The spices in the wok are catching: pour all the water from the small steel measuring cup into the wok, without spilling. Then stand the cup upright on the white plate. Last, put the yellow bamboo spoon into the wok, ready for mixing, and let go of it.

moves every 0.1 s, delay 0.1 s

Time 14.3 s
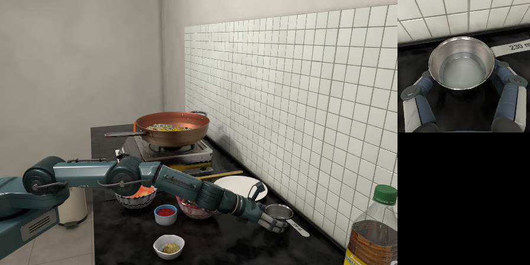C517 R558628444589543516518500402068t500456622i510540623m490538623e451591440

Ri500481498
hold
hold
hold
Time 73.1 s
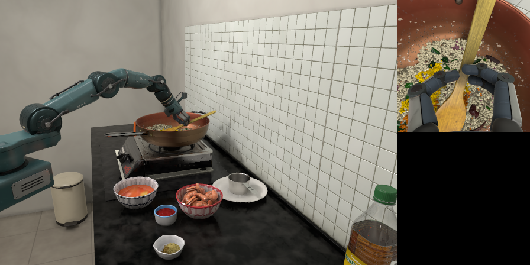C517 R486592570552582523561484423007t500487609i510504608m490512609e415540516

hold
hold
hold
hold
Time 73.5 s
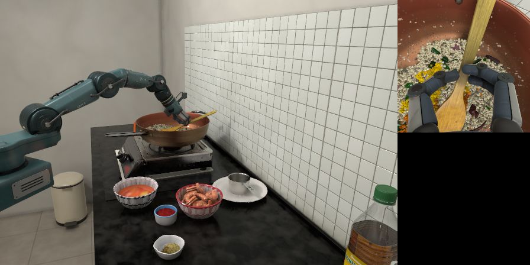C517 R486592570552582523561484423007t500487609i510504608m490512609e415540516

hold
hold
hold
hold
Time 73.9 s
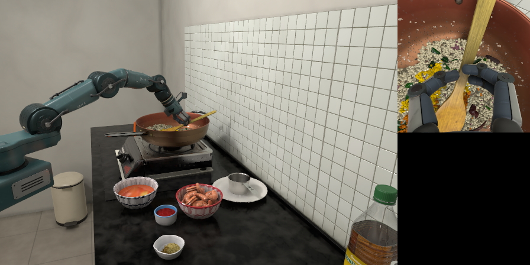C517 R486592570552582523561484423007t500487609i510504608m490512609e415540516

hold
hold
hold
hold
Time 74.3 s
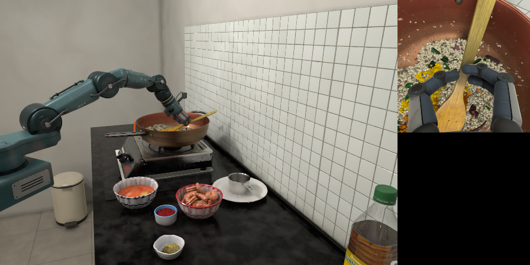C517 R486592570552582523561484423007t500487609i510504608m490512609e415540516

hold
hold
hold
hold
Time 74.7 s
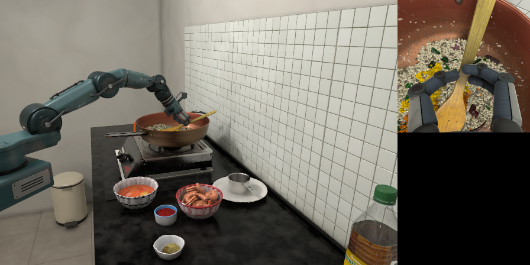C517 R486592570552582523561484423007t500487609i510504608m490512609e415540516

hold
hold
hold
hold
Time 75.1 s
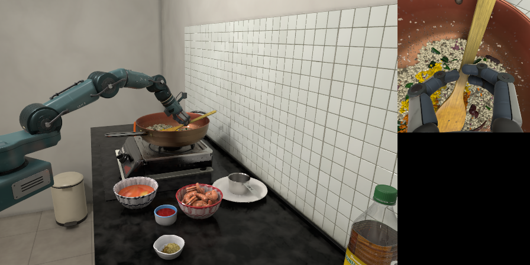C517 R486592570552582523561484423007t500487609i510504608m490512609e415540516

hold
hold
R499501498
R499502498
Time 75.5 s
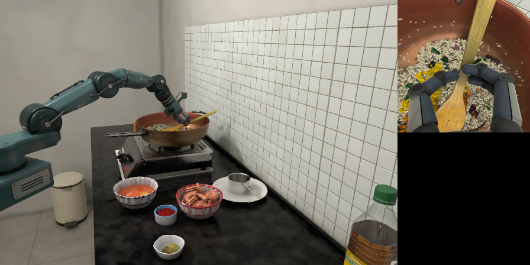C517 R486592570552582523561484423007t500487609i510504608m490512609e415540516

R499502498
R499502499
Rt500501500m500499500
Rt500499500i500501500m500501500
